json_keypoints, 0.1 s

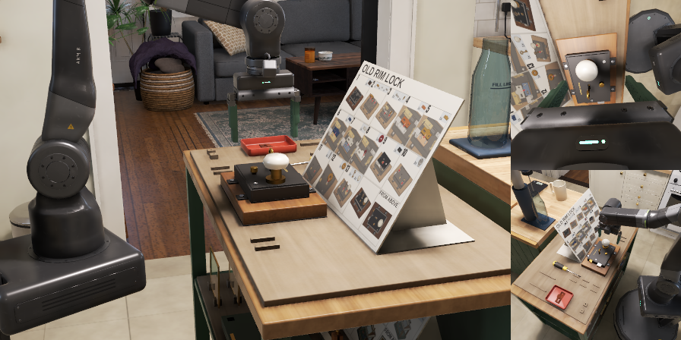R 395 -237 173, 0 0 -100, -91 42 0, 110. Base. Camera -429 -1302 542, 57 76 -31, 80 -61 -2
{"arm": {"points": [394.6, -236.4, 292.9, 453.4, -264.2, 173.0, 335.7, -209.3, 172.9]}, "base": [0.0, 0.0, 0.000]}

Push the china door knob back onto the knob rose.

{"arm": {"points": [364.6, -208.4, 316.6, 423.5, -236.2, 196.7, 305.7, -181.2, 196.5]}}
